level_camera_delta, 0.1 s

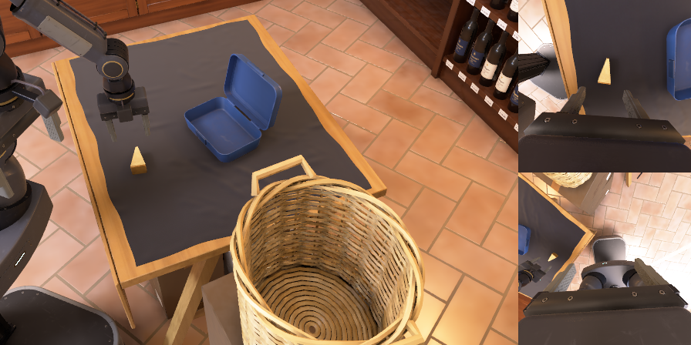R -333 584 538, 0 100 0, -37 0 -93, 110. L -313 933 950, 0 100 0, 97 0 26, 70. Camera 1067, 0 75 66, 100 0 0

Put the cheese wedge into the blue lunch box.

R501500500 L501541501500507500500
